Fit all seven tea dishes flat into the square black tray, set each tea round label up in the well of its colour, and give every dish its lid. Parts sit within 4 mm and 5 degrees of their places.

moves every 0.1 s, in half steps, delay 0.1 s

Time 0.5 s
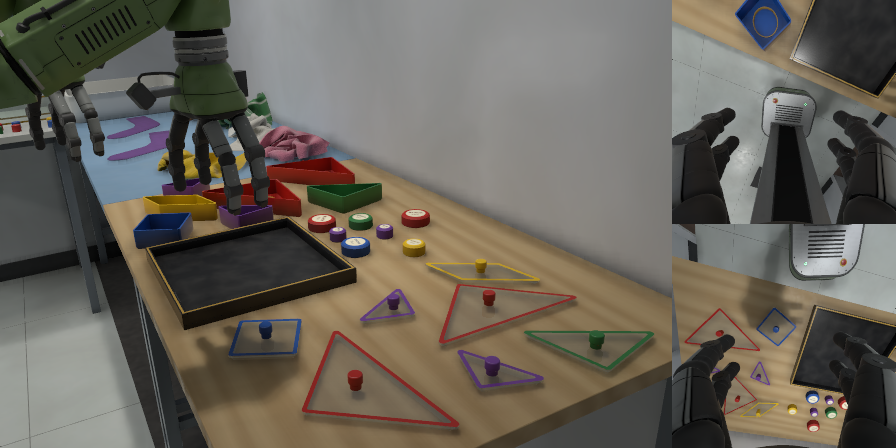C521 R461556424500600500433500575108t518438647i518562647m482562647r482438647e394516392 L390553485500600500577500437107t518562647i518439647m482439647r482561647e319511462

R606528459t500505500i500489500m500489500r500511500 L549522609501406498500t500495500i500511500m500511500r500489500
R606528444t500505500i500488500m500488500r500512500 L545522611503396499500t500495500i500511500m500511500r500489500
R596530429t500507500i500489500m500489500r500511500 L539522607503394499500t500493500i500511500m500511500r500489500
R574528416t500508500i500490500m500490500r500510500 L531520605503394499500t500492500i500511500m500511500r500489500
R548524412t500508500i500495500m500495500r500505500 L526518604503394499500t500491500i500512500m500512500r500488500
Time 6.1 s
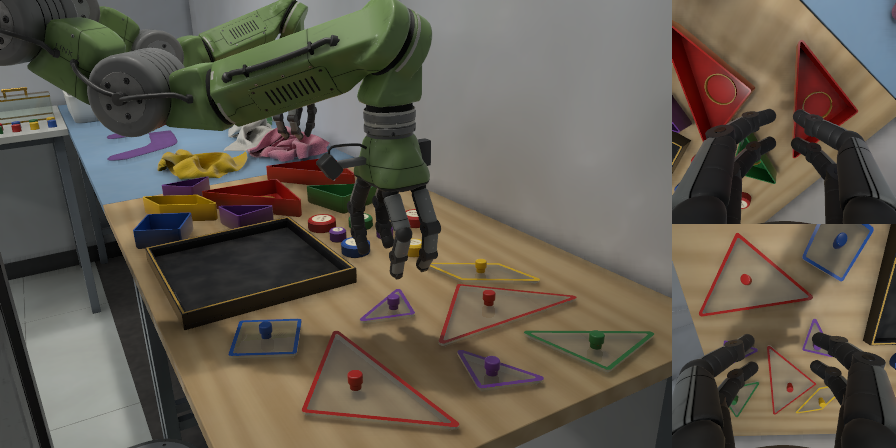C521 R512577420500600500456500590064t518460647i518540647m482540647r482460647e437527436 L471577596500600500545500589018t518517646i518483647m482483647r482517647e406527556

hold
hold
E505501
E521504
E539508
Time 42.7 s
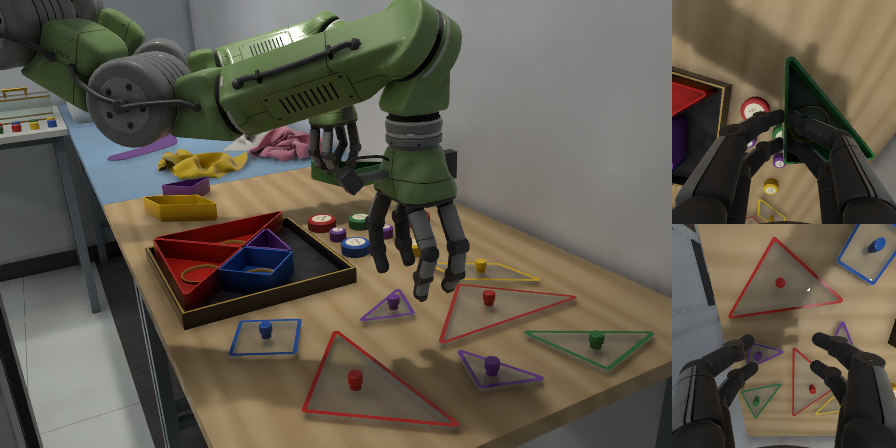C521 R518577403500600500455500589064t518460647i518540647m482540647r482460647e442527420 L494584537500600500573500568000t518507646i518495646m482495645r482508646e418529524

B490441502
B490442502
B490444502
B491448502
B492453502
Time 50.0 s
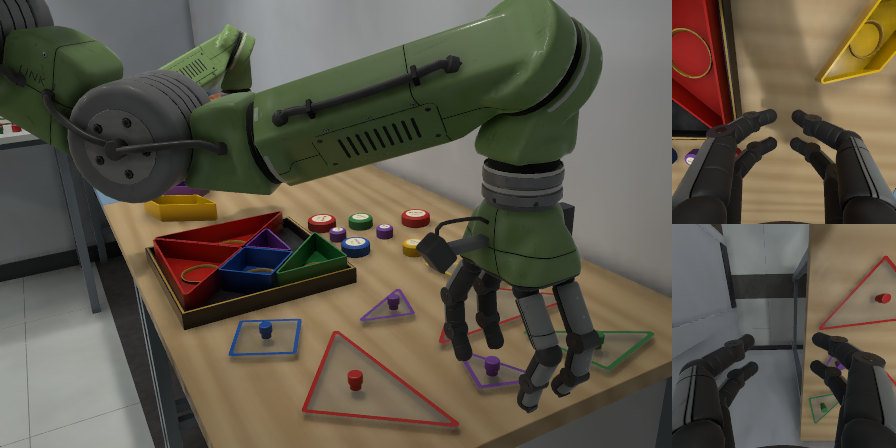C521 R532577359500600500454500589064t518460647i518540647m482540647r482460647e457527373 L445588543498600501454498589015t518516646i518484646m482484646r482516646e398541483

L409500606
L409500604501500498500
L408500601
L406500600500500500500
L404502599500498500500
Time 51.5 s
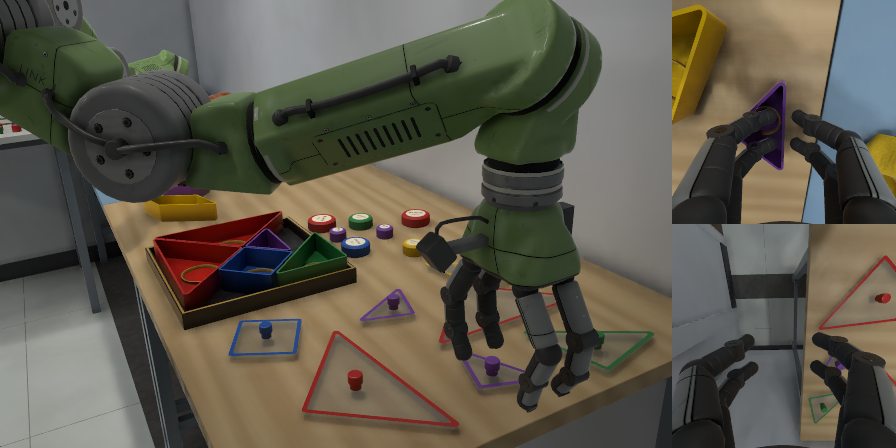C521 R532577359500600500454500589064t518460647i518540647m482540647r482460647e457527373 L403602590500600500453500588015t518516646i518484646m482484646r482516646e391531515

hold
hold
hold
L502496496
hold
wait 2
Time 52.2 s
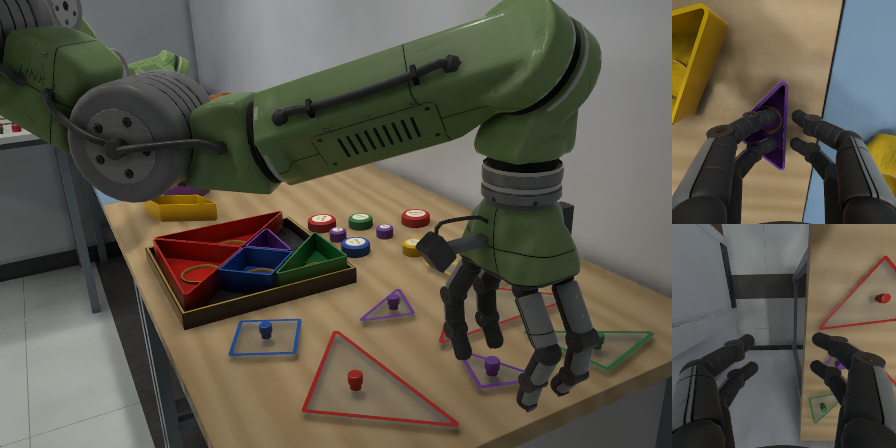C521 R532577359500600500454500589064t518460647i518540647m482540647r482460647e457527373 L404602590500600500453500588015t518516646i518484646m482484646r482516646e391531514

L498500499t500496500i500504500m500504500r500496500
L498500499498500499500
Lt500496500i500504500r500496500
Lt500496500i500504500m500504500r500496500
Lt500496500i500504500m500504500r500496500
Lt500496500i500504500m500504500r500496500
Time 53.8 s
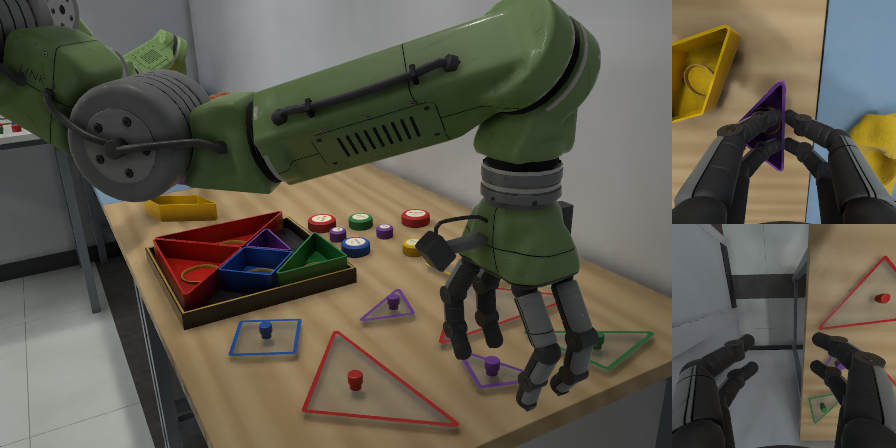C521 R532577360500600500454500589064t518460647i518540647m482540647r482460647e457527373 L406589589500600500461500592000t518505646i518493646m482493645r482506645e392530513

L616488427497560501500
L619496426497564501500
L617498425498570499500
L613498423499572497500
L609498419499576497500
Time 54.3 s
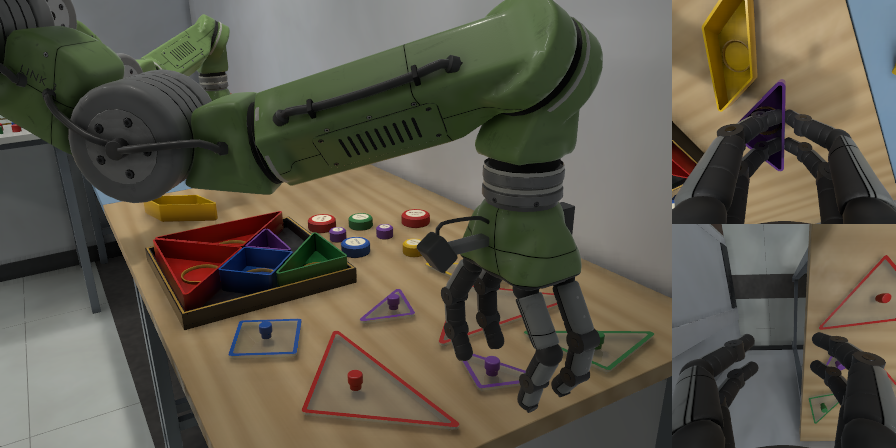C521 R532577359500600500454500589064t518460647i518540647m482540647r482460647e457527373 L433584572500600500513500599000t518505645i518493646m482493645r482506645e401532503

L602498411500578500500
L591498398500580500500
L575498388499580497500
L559498377499582497500
L543498372498582499500
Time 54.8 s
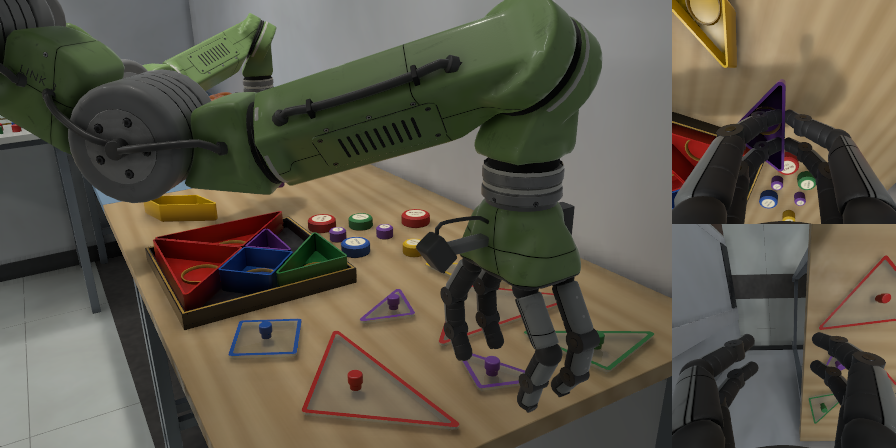C521 R532577359500600500454500589064t518460647i518540647m482540647r482460647e457527373 L459584548500600500574500568000t518505645i518493646m482493645r482506645e407534492

L527498368498584499500
L513498365498584499500
L501498363498582499500
L489500364498578499500
L480500364498576499500
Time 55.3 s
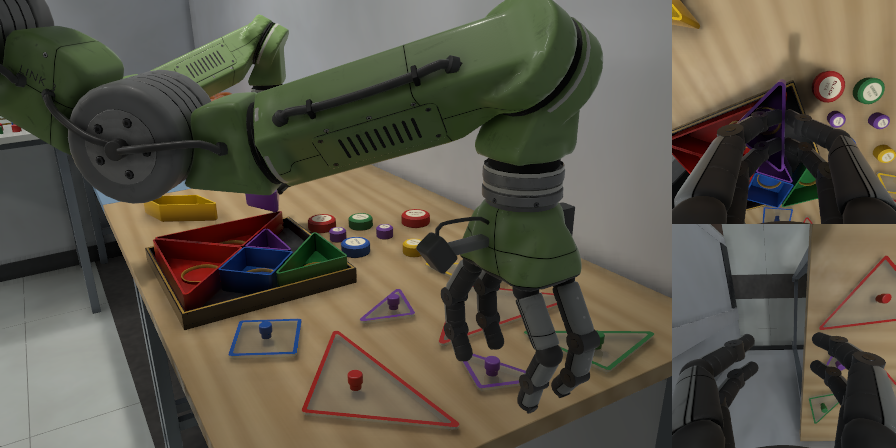C521 R532577359500600500454500589064t518460647i518540647m482540647r482460647e457527373 L466584513500600501600500499000t518505645i518493646m482493645r482506645e400536476

L475500366497576501500
L472500366497572501500
L470500366497568501500
L470498366498564499500
L471500368497560501500
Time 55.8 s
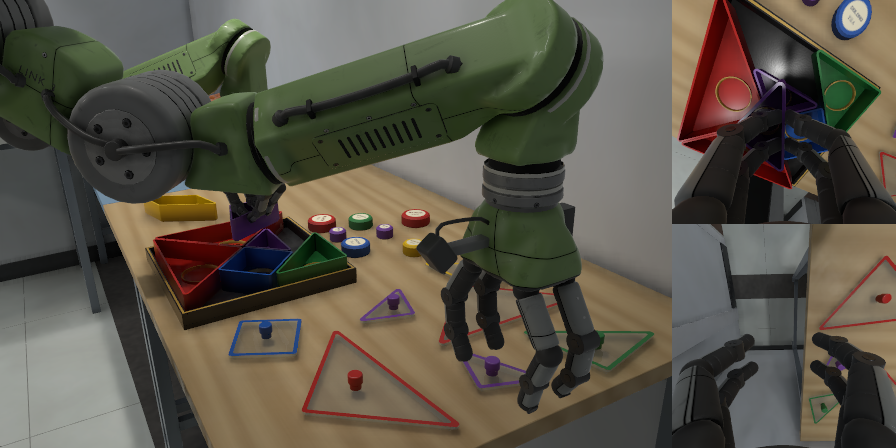C521 R532577359500600500454500589064t518460647i518540647m482540647r482460647e457527373 L460584478500600501578501438000t518505645i518493646m482493645r482506645e385536467

L473504378497550501500
L474508392496540500500
L480512420496526500500
L487518451497512501500
L494514477
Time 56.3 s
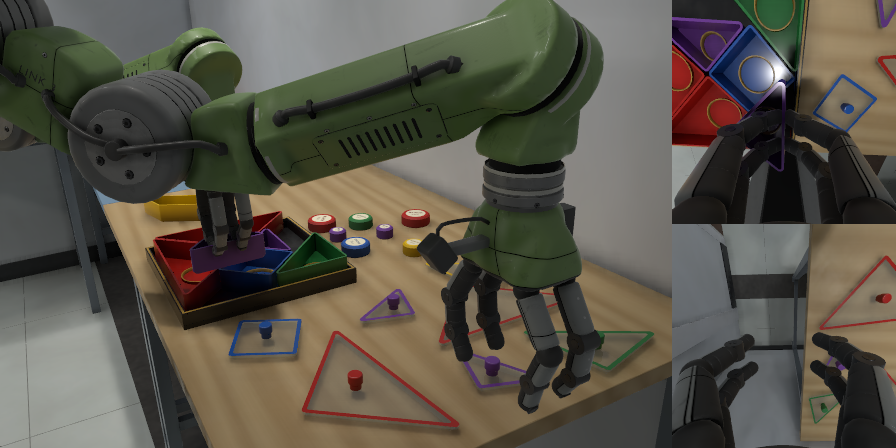C521 R532577359500600500454500589064t518460647i518540647m482540647r482460647e457527373 L454585449500600500546500411000t518505645i518493646m482493645r482506645e380537467

L497504492498500499500
hold
hold
hold
hold
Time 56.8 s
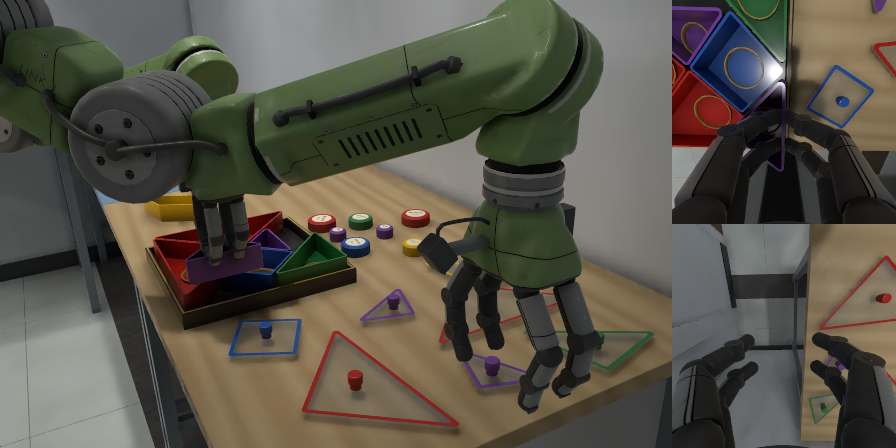C521 R532577359500600500454500589064t518460647i518540647m482540647r482460647e457527373 L454587446500600500545500411000t518505645i518493646m482493645r482506645e380537467

L497500501
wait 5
L495500502
hold
hold
hold
L499518502502500501500
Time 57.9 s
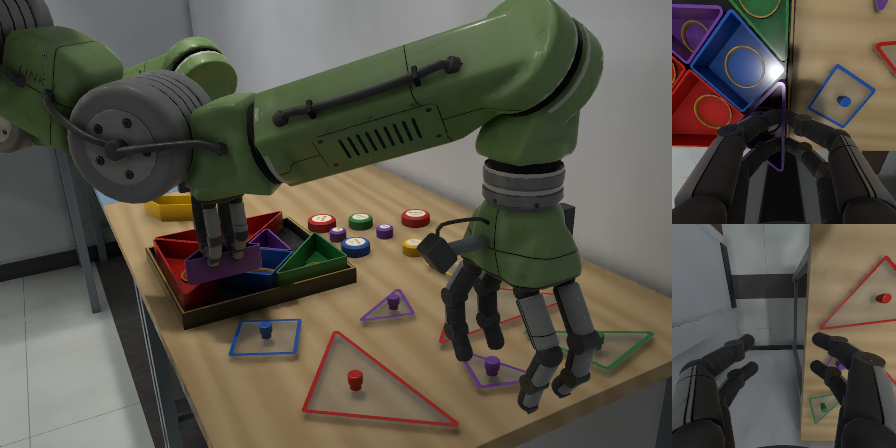C521 R532577359500600500454500589064t518460647i518540647m482540647r482460647e457527373 L453587446500600500545500411000t518505645i518493646m482493645r482506645e380537467

L499538502504502502500
L498550499504502502500
L498548499
L497538501
L497526501
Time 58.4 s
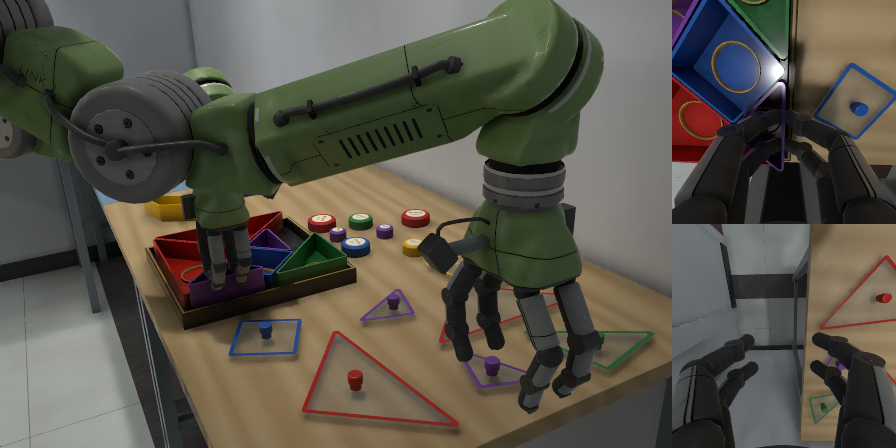C521 R532577359500600500454500589064t518460647i518540647m482540647r482460647e457527373 L453597446499600502544502410000t518505645i518493646m482493645r482506645e380539467

L497512501
L497504501
hold
hold
L497500501t500484491i500527484m500526485r500476486
L497502501t500494497i500510496m500509496r500491496
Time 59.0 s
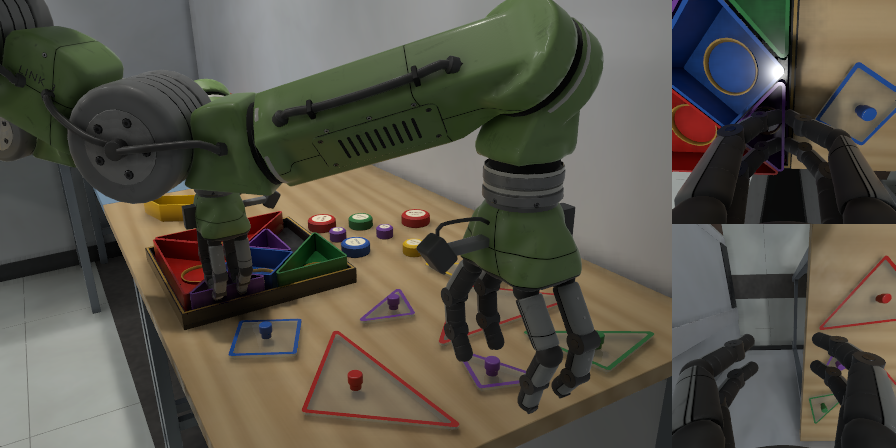C521 R532577359500600500454500589064t518460647i518540647m482540647r482460647e457527373 L453600446499600502544502410000t518505645i518493646m482493645r482506645e380540467

Lt500501500i500499500m500499500r500501500
Lt500501500m500499500
Lt500501500i500498500m500499500r500501500
Lt500502500i500498500m500498500r500501500
Lt500506500i500495500m500494500r500506500
L497498501t500509500i500493500m500492500r500509500
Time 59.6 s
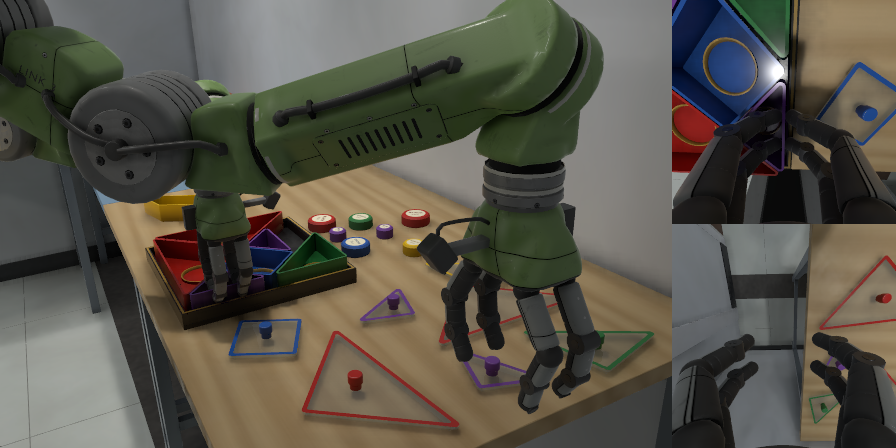C521 R532577359500600500454500589064t518460647i518540647m482540647r482460647e457527373 L453600446499600502544502410003t518509646i518490646m482490646r482509646e380540467

L497486501t500507500m500494500
L497470501r500504500
L501454507500494500500
L502444521500488500500
L512452560500472500500t500500501m500500501
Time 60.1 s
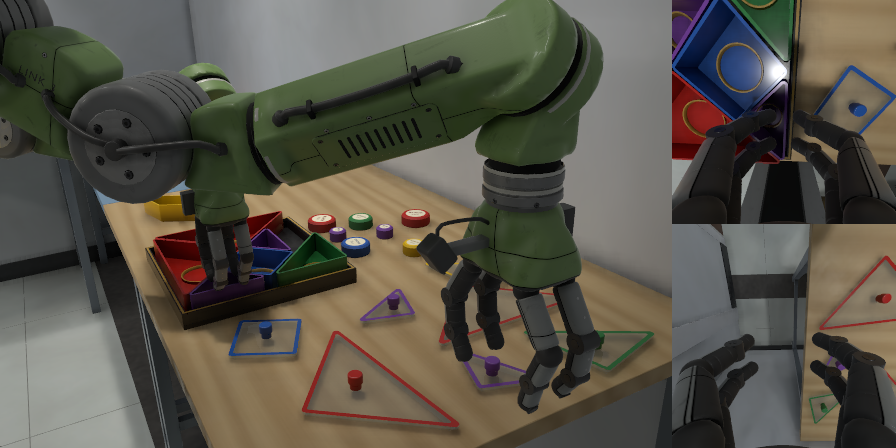C521 R532577359500600500454500589064t518460647i518540647m482540647r482460647e457527373 L454594447499600502547502412017t518517646i518483646m482483646r482517646e380539467

L521470599500458500500
L526486625500446500500e521504495
L527496635503440499500
L528502638503432499500
L529500636503428499500
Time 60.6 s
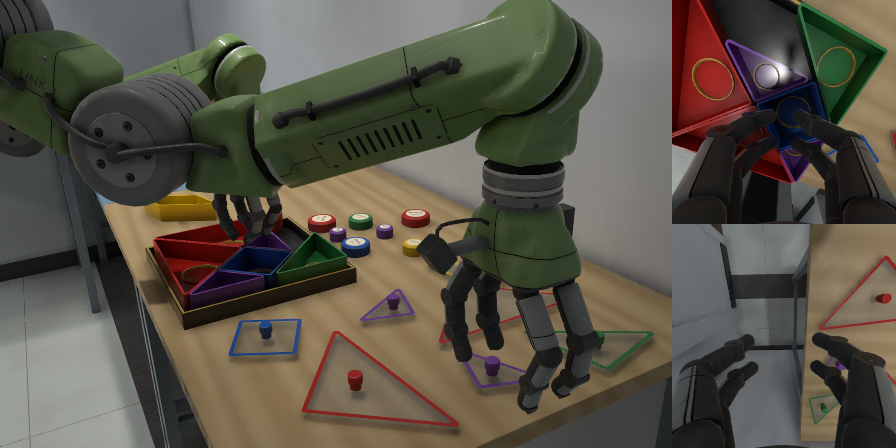C521 R532577359500600500454500589064t518460647i518540647m482540647r482460647e457527373 L460588475499600501579501439018t518517647i518483646m482483647r482517646e384539466

L524500638503424499500
L516500639503420499500
L500500640503418499500
L487500639503416499500
L465500635501416498500
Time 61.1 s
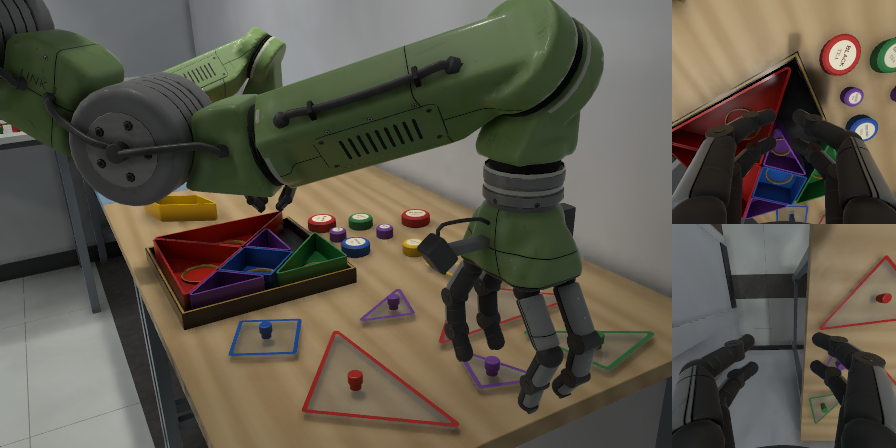C521 R532577359500600500454500589064t518460647i518540647m482540647r482460647e457527373 L464588510499600500600501504018t518517647i518483646m482483647r482517646e397539473

L448500628501416498500
L425500616503418499500
L408500605503420499500
L392500588502422501500
L384498577502424501500
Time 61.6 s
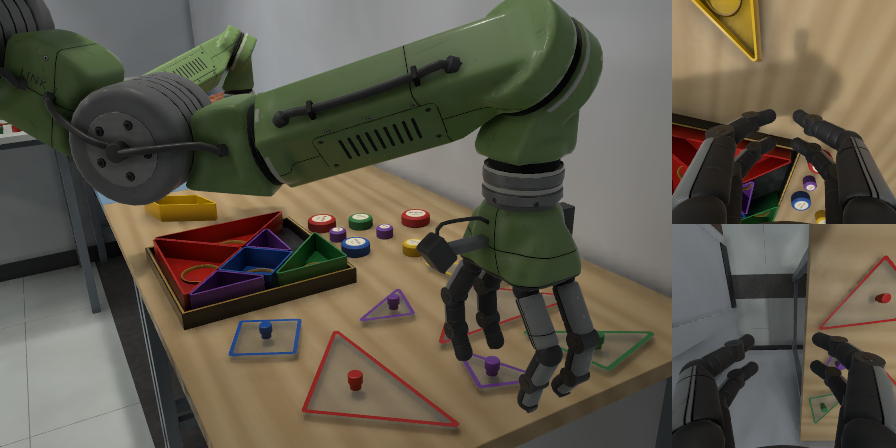C521 R532577359500600500454500589064t518460647i518540647m482540647r482460647e457527373 L447588541500600499572500570018t518517647i518483646m482483647r482517646e398539482

L379500570502428501500
L378502568502432501500
L379510566501440503500
L388520560499448502500
L423542541499464502500
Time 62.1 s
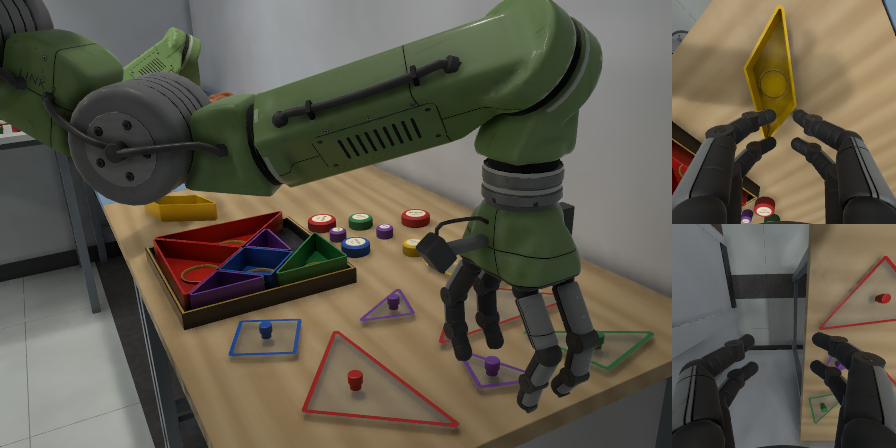C521 R532577359500600500454500589064t518460647i518540647m482540647r482460647e457527373 L416589558501600500521500598018t518517647i518483646m482483647r482517646e391539486

L460560520501478503500
L486558506502490501500
L496542500
L499520497
hold
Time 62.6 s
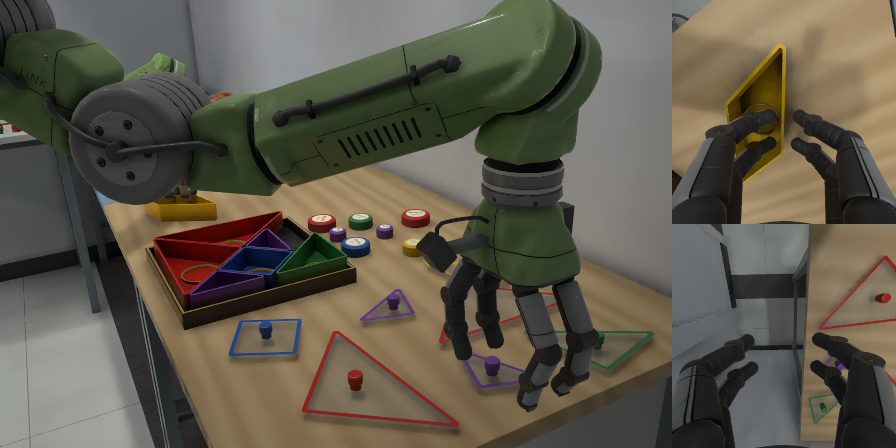C521 R532577359500600500454500589064t518460647i518540647m482540647r482460647e457527373 L409602563500600499506501600018t518517647i518483646m482483647r482517646e389541488

hold
hold
L498500499t500496500i500502501m500504500r500498501
L498502499t500494500i500504501m500506500r500496501
L498502499i500505500r500496500
Lt500494500i500506500m500506500r500494500
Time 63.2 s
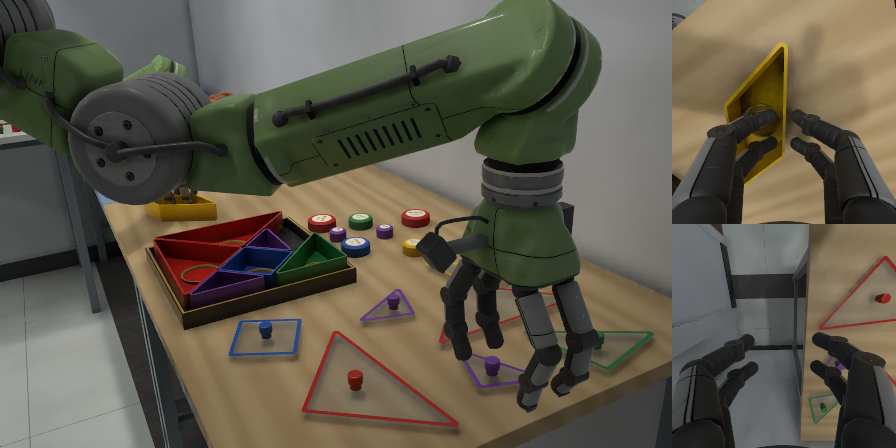C521 R532577359500600500454500589064t518460647i518540647m482540647r482460647e457527373 L409602562500600500506500600013t518514647i518484647m482486647r482515647e389542488

Lt500494500i500506500m500506500r500494500
Lt500494500i500506500m500506500r500495500
Lt500499499i500506499m500502499r500494499
Lt500494497i500508496m500509496r500493497
Lt500485492i500521488m500522488r500480489
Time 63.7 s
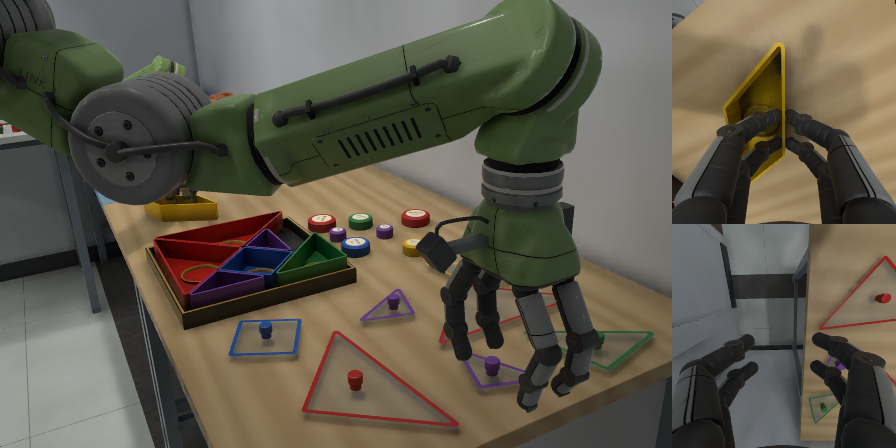C521 R532577359500600500454500589064t518460647i518540647m482540647r482460647e457527373 L408602562500600500506500600000t518507647i518491648m482492648r482509647e389542488

L498496499t500476486i500532479m500533479r500469480
L498476499t500474484i500534477m500535476r500466477
L501452498t500475485
L510424494502508501500t500476485r500467478
L525414481499518502500
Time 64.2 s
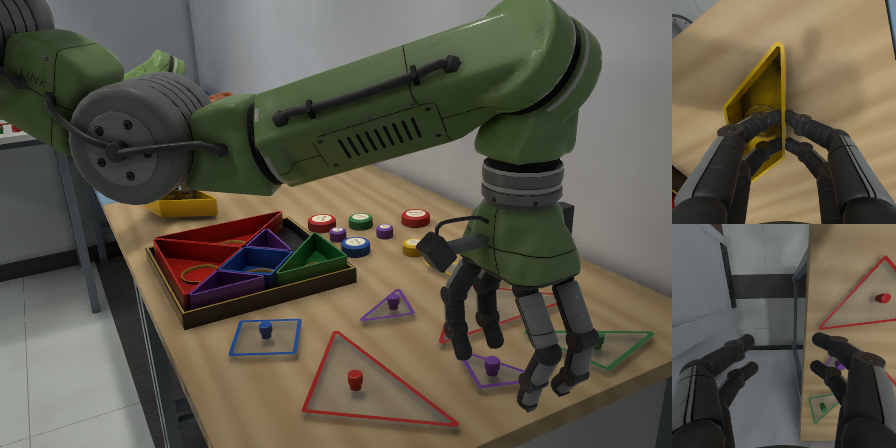C521 R532577359500600500454500589064t518460647i518540647m482540647r482460647e457527373 L409598562500600500506500600000t518505646i518493646m482494646r482507646e389541488

L562434458500528500500
L598464436498538499500
L613488423497544501500
L617496421498548499500
L614500419498550499500
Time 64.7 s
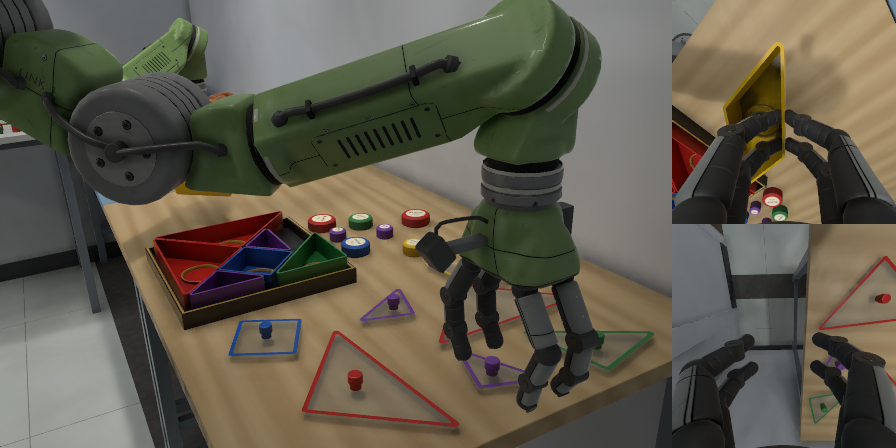C521 R532577359500600500454500589064t518460647i518540647m482540647r482460647e457527373 L426585551499600500532500595000t519505646i518493646m482494646r482507646e393539484

L611500415498552499500
L606500411499552497500
L605500405499552497500
L600500401498548499500
L598500402498544499500
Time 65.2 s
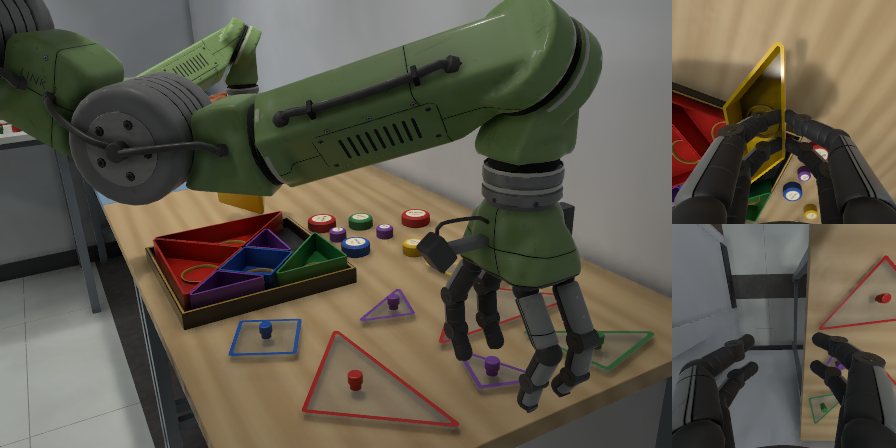C521 R532577359500600500454500589064t518460647i518540647m482540647r482460647e457527373 L455585529499600501570500571000t519505646i518493646m482494646r482507646e398539479

L589502406499538497500
L579506417499530497500
L559512438498520499500
L536516460498510499500
L516512481
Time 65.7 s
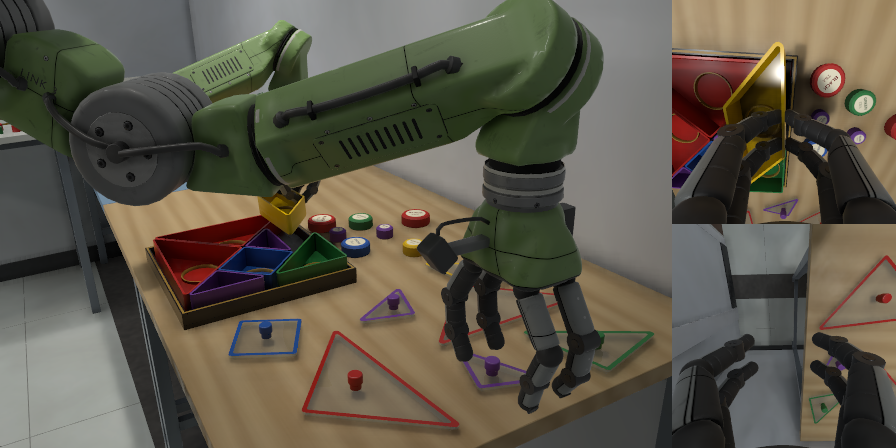C521 R532577359500600500454500589064t518460647i518540647m482540647r482460647e457527373 L476586507499600501588501547000t519505646i518493646m482494646r482507646e407538476

hold
hold
L496498503498500499500
L497498501
hold
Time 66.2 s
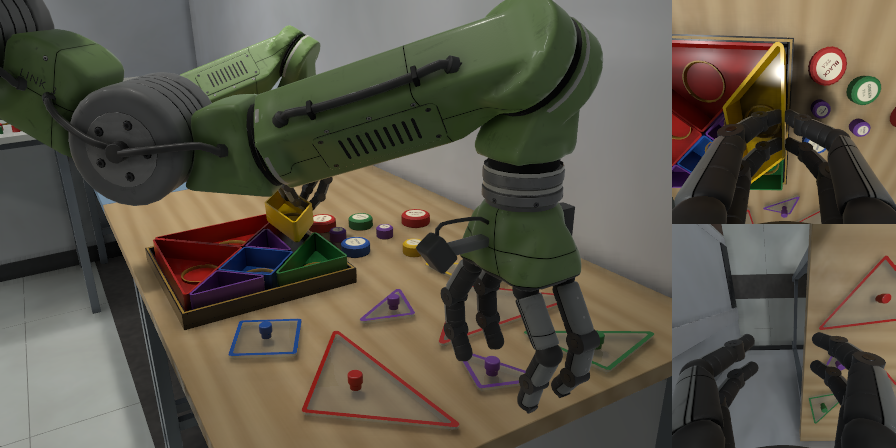C521 R532577359500600500454500589064t518460647i518540647m482540647r482460647e457527373 L479588505500600500589500545000t519505646i518493646m482494646r482507646e408538476

hold
hold
L498516499498504504500
L498536499496506507500
L500548500
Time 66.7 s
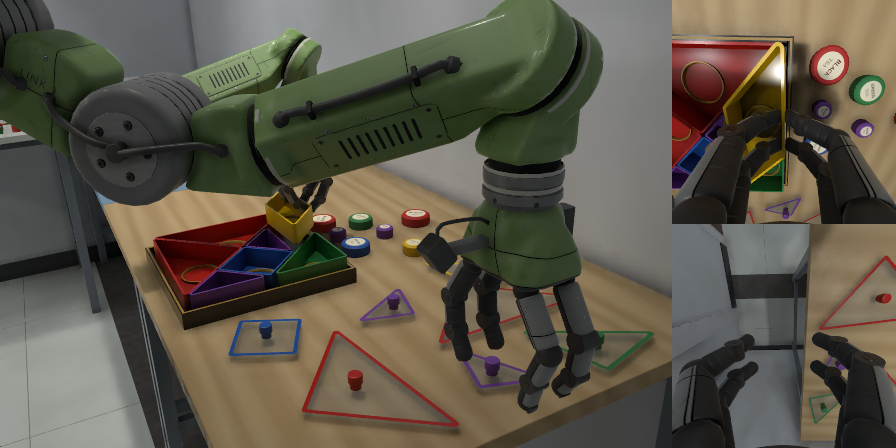C521 R532577359500600500454500589064t518460647i518540647m482540647r482460647e457527373 L479591504498600499590502544000t519505646i518493646m482494646r482507646e409538476

L499546502498502504500
L498536499
L498524499
hold
L497502501
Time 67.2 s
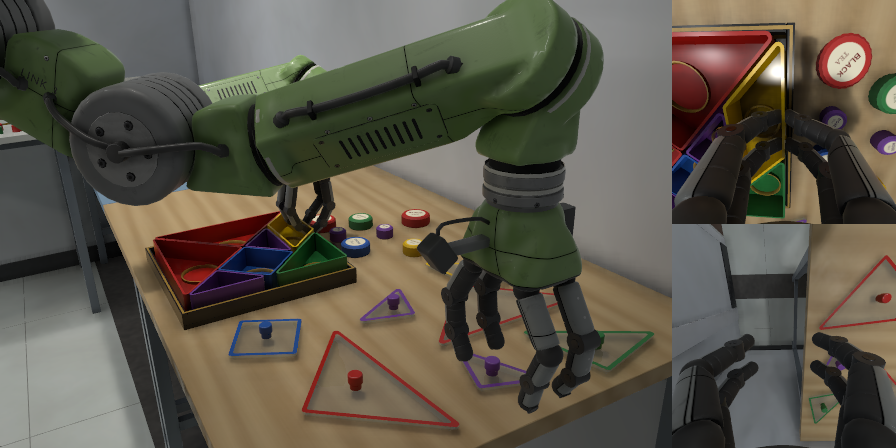C521 R532577359500600500454500589064t518460647i518540647m482540647r482460647e457527373 L479600504495600498590505542000t519505646i518493646m482494646r482507646e410539477

hold
hold
L498500499t500488494i500519490m500519490r500482491
L498502499t499500500i500501500m500501500r500499500
Lt500501500i500499500m500499500r500501500
Lt500501500i500499500m500499500r500501500
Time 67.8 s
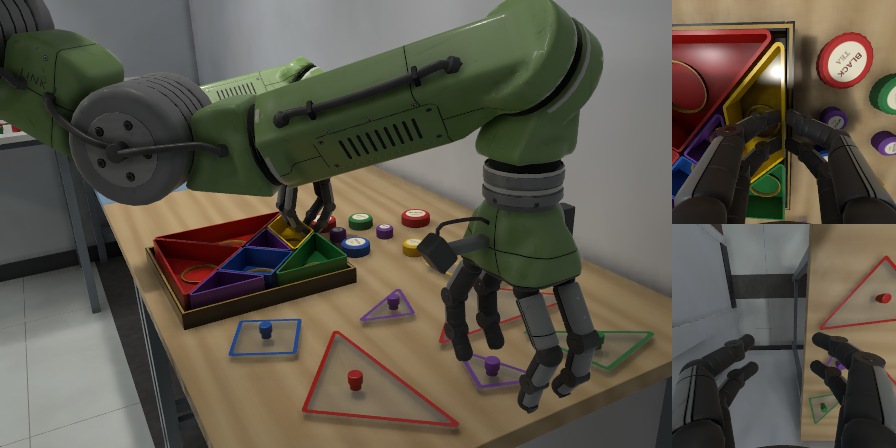C521 R532577359500600500454500589064t518460647i518540647m482540647r482460647e457527373 L479600504495600498590505543000t518507646i518491647m482493647r482508646e410539477

Lt500502499i500499499m500499499r500502499
Lt500502499i500498499m500498499r500502499
L497500501t500509500i500492500m500491500r500509500
L497498501
L497486501i500495501r500505501
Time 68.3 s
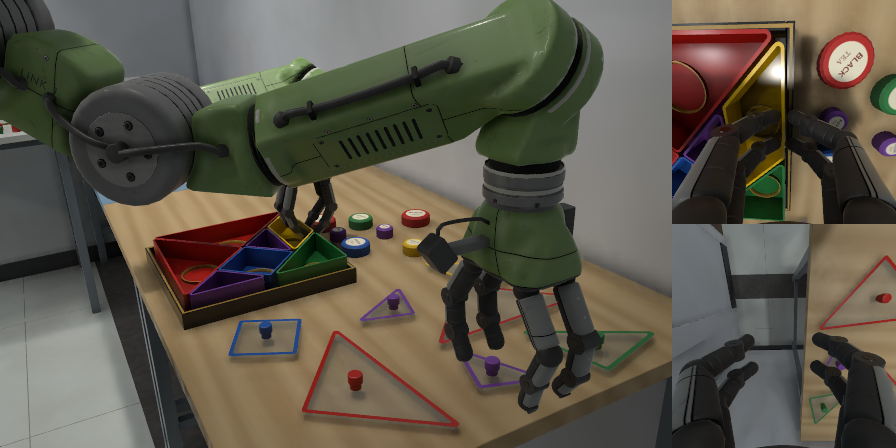C521 R532577359500600500454500589064t518460647i518540647m482540647r482460647e457527373 L479601504495600498590505543011t518513646i518486646m482487646r482514646e410539477

L497474501i500498500
L497462501
L498454499
L498452499
L498460499
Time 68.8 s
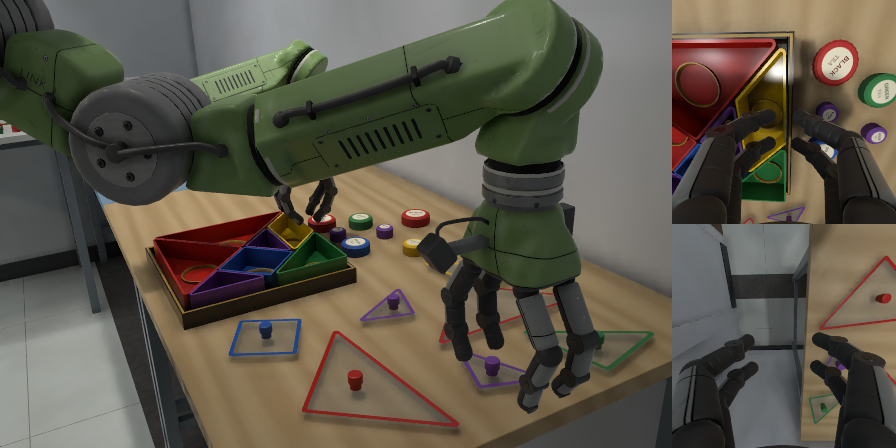C521 R532577359500600500454500589064t518460647i518540647m482540647r482460647e457527373 L479592504496600498590505543018t518517646i518483646m482483647r482517647e410538477

L497476501
L499490502
hold
hold
L514498503501492498500t500503500i500497500m500497500r500504500
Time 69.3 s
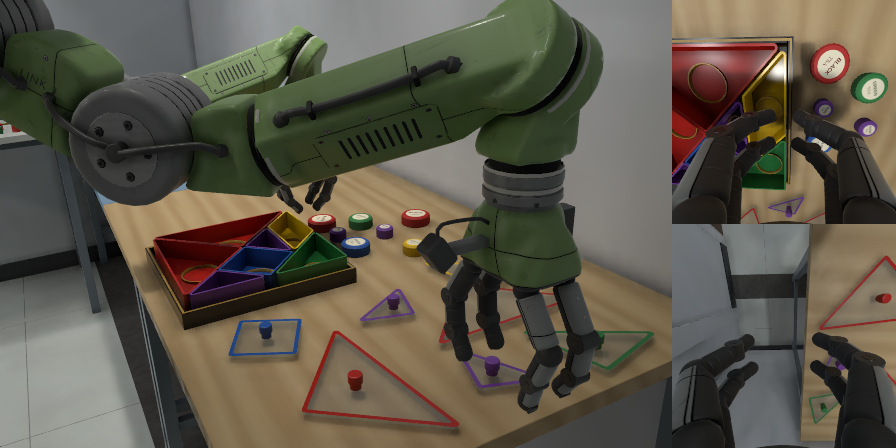C521 R532577359500600500454500589064t518460647i518540647m482540647r482460647e457527373 L479588504495600498590505543018t518517646i518483646m482483647r482517647e411537477

L534498508503482495500t500509500i500491500m500492500r500509500
L549498514507460490500t500510500i500490500m500490500r500511500
L554500517510438485500i500492500
L559500517511422479500
L558498514508416475500
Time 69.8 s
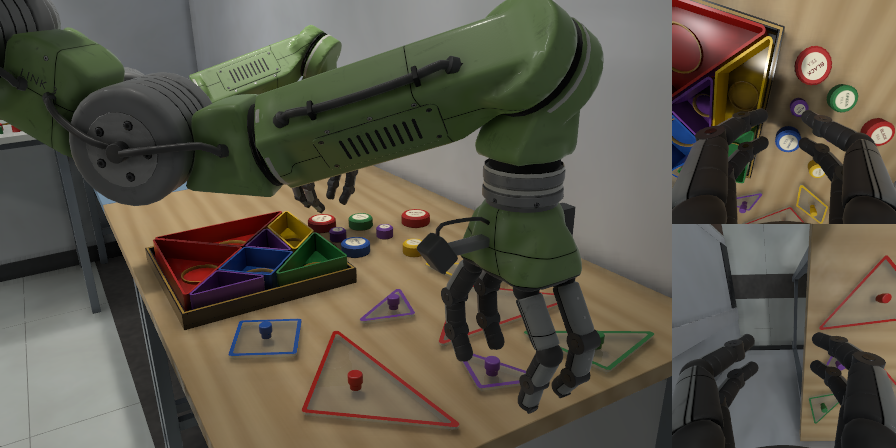C521 R532577359500600500454500589064t518460647i518540647m482540647r482460647e457527373 L490589507503600503571496570038t518527646i518473646m482473647r482527647e416536479

L554498512507414472500
L552498513504416471500
L549500514500418469500
L549504514499420468500
L549506514494424468500
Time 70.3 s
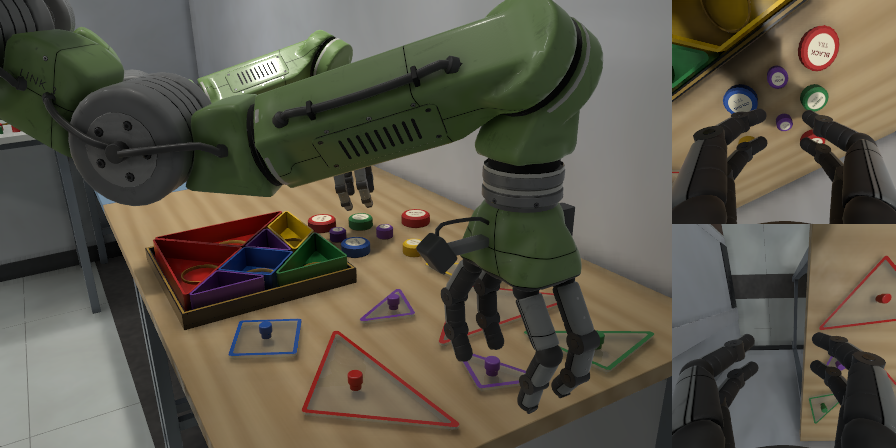C521 R532577359500600500454500589064t518460647i518540647m482540647r482460647e457527373 L505589511520597515502484599039t518527646i518472646m482472647r482528647e419537478

L547510513492430467500
L541522512491434469500
L534534508492442471500
L518546505493460478500
L504552502496478487500
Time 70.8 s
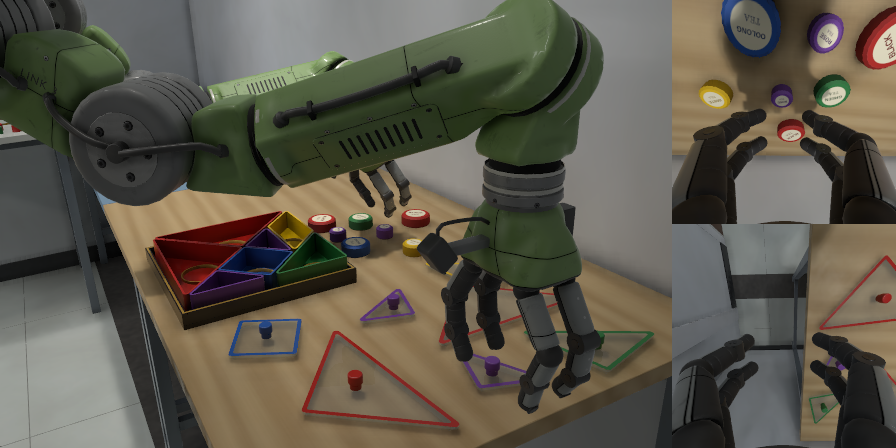C521 R532577359500600500454500589064t518460647i518540647m482540647r482460647e457527373 L517594514533591525445497583039t518527646i518472646m482472647r482528647e422538477

L495548502
L496534500
L496516500501500498500
hold
L496500500
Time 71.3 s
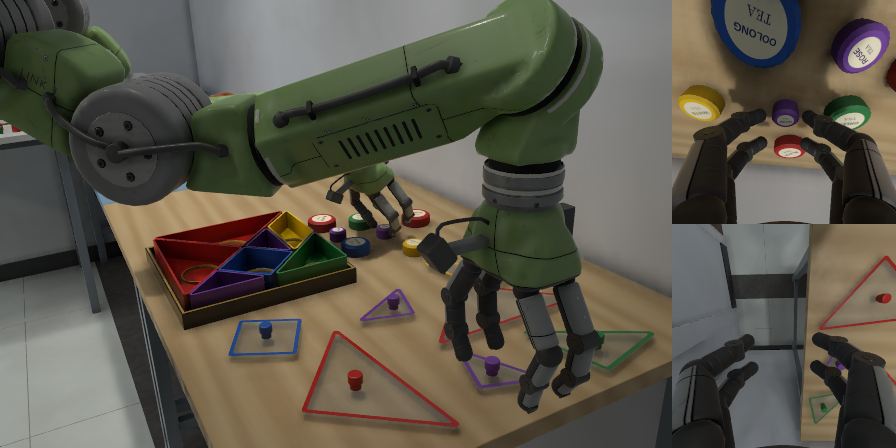C521 R532577359500600500454500589064t518460647i518540647m482540647r482460647e457527373 L517603515535590526440500580039t518527646i518472646m482472647r482528647e421539477

hold
L497500501t500498500i500503500m500503500r500497500
L497502501t500492500i500508500m500509500r500492500
L496502503t500499500i500502500m500503499r500498500
Lt500495499i500508498m500508498r500492498
L497500501t500497500i500503500m500504500r500496500
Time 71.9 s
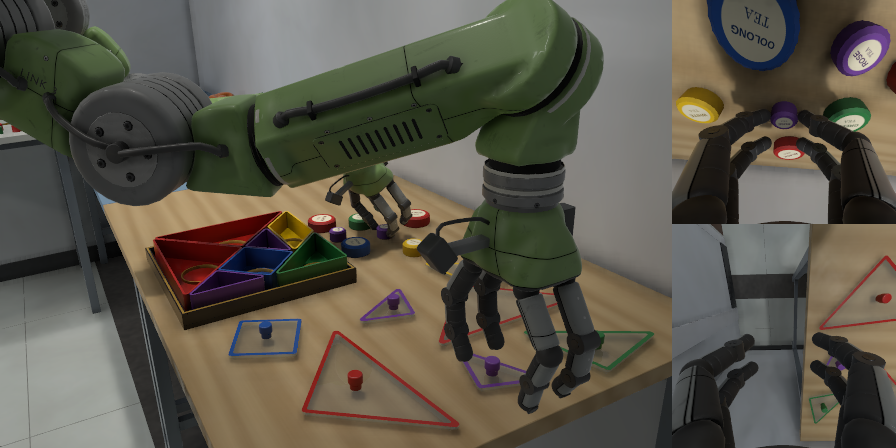C521 R532577359500600500454500589064t518460647i518540647m482540647r482460647e457527373 L517604515535590526440500580031t518523646i518477646m482478646r482524647e421539477

Li500504500r500496500
Lt500502501i500498501m500503501r500497501
Lt500498499i500504499m500503499r500497499
Lt500493497i500511496m500509496r500491496
Lt500487496i500518494m500516494r500485494
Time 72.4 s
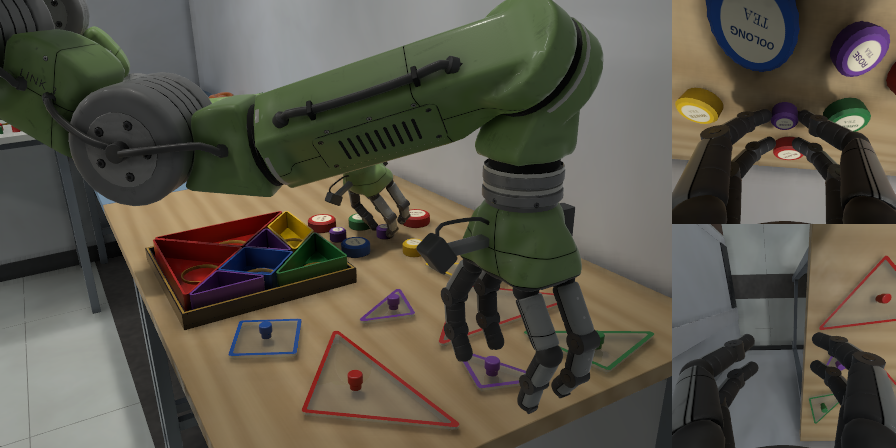C521 R532577359500600500454500589064t518460647i518540647m482540647r482460647e457527373 L517604515535590526440500580027t518522646i518479646m482483646r482517646e421539477

L497494501m500513495
L497476501
L496452500500498500500r500496499
L488426492497490501500i500514496m500502500r500498500
L475414478495478504500t500505503i500492504m500489504r500510504
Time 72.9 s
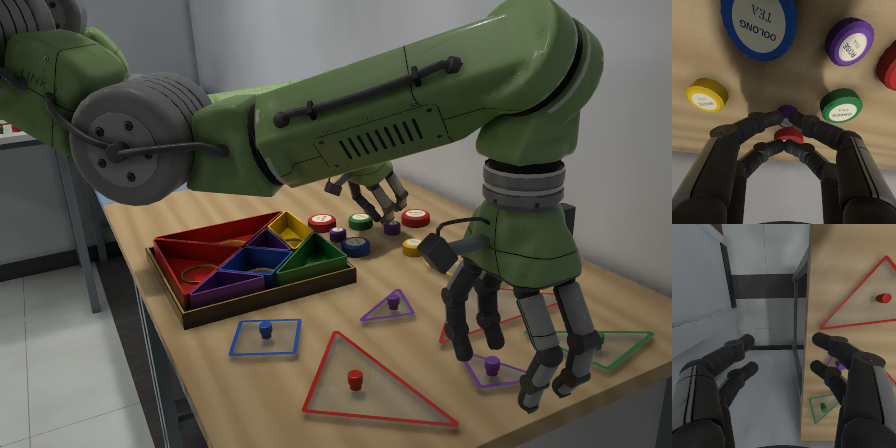C521 R532577359500600500454500589064t518460647i518540647m482540647r482460647e457527373 L517597515535590527439500579001t518511643i518494642m482494642r482507642e420539477

L447434450493466505500m500489504r500510504
L448470453494472504500i500490504
L470496476
L493498496499496502500
hold
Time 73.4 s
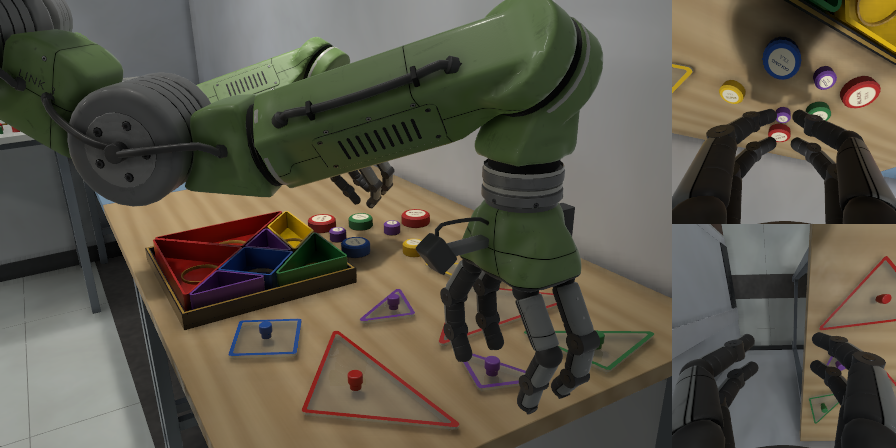C521 R532577359500600500454500589064t518460647i518540647m482540647r482460647e457527373 L508587507528592529426502567017t518517646i518484646m482483646r482516646e415540473

hold
hold
hold
L511504514t500504500i500496500m500496500r500504500
L527512532503498499500t500509500i500490500m500491500r500509500
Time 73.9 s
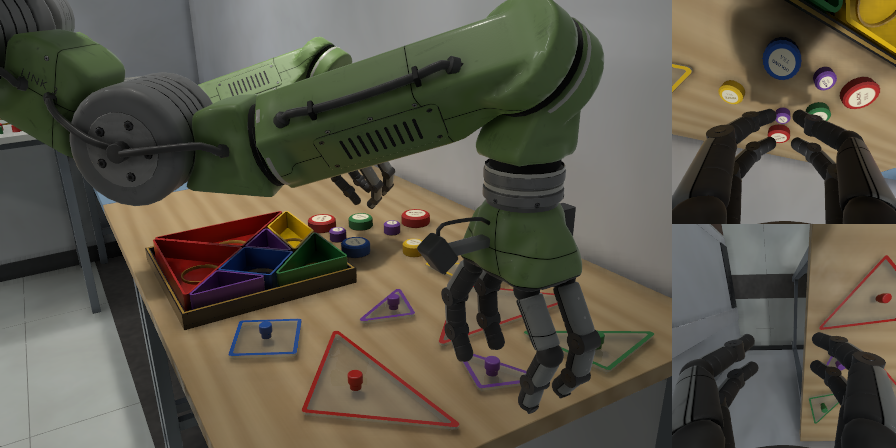C521 R532577359500600500454500589064t518460647i518540647m482540647r482460647e457527373 L508587507527592529425501566017t518517647i518483647m482483646r482517646e416540473

L546526551505492498500t500510500i500489500m500490500r500510500
L555538560506490496500i500492500
L545550548505492496500
L524556528505496496500i500499500r500502500
L506550510
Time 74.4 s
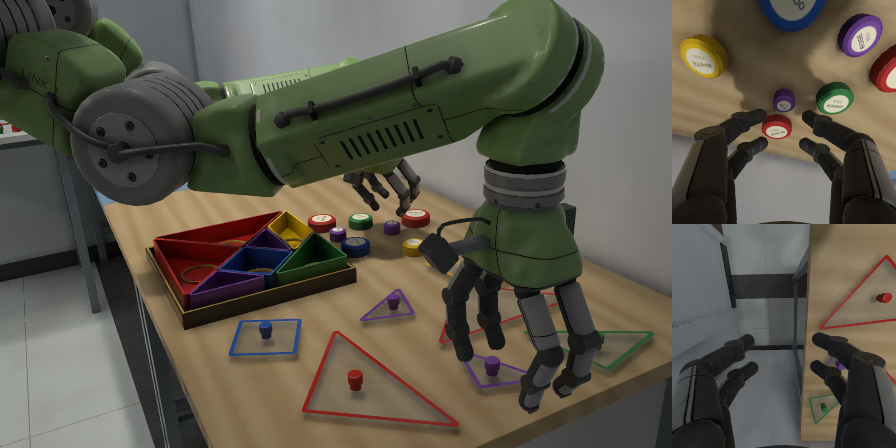C521 R532577359500600500454500589064t518460647i518540647m482540647r482460647e457527373 L520597519526590534421500562039t518527647i518472647m482473646r482527646e427535478

L499534502
L496518498
hold
hold
hold
